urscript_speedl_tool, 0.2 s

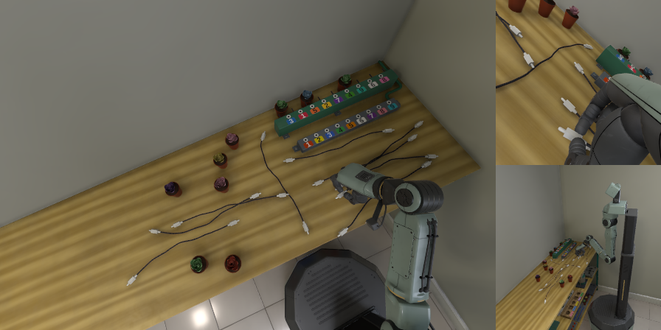R 225 788 208, -1 100 -5, -59 4 81, 0, tips 23 42 129, 24 66 131, 8 54 76, -13 52 68. Base. Camera 840, -10 92 37, 99 11 0

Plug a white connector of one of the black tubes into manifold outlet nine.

speedl(in_tool([-0.021, 0.011, -0.121, -0.02, -0.58, 0.46]), a=5)
rq_move(254)
set_thumb([-0.002, 0.020, -0.015])
set_index([0.003, -0.024, -0.015])
set_middle([0.000, 0.000, 0.000])
set_ring([0.000, 0.000, 0.000])
set_base([0.000, 0.000, 0.00])
